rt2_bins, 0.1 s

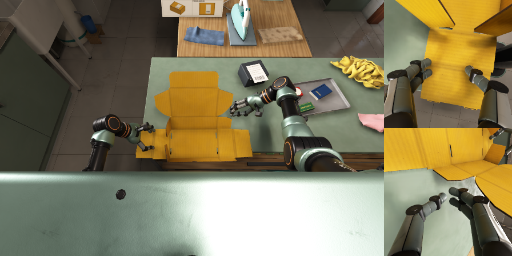R 511 -203 906, -9 69 -72, 12 72 68, 3, tips 0 -11 146, 12 10 147, -12 10 147. L 392 193 873, 12 -47 -88, -99 -12 -7, 64, tips 0 42 146, 12 -39 147, -12 -39 147. Base. Head 0 66. Camera 108 -1 1628, 41 0 -91, 0 -100 0

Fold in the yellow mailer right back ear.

0 127 133 123 125 128 130 248 128 128 128 128 128 128 128 128 128 128 128 128 128 128 128 132 128 128 128 128 128 128 128 128 128 128 128 128 128 128
